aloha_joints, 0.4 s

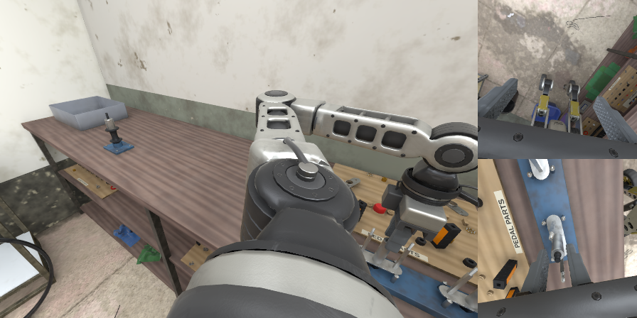R joints 95 77 83 130 88 91 -9, -168 -406 116, -1 0 -100, 30 95 0, 26. L joints 137 21 -114 75 -48 98 -132, 452 108 357, 0 0 -100, 0 -100 0, 110. Torso joints 409. Base. Head -74 32. Camera 64 -87 455, 23 -82 -52, -96 -27 0
[2.384, 0.359, -1.985, 1.311, -0.831, 1.704, -2.301, 1.00, 1.655, 1.336, 1.451, 2.268, 1.536, 1.582, -0.157, 0.24, 0.409, 0.000, 0.000, 0.000, -1.299, 0.550]

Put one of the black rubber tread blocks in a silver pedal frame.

[2.384, 0.359, -1.985, 1.311, -0.831, 1.704, -2.300, 1.00, 1.613, 1.479, 1.348, 2.031, 1.487, 1.729, -0.205, 0.25, 0.409, 0.000, 0.000, 0.000, -1.297, 0.550]
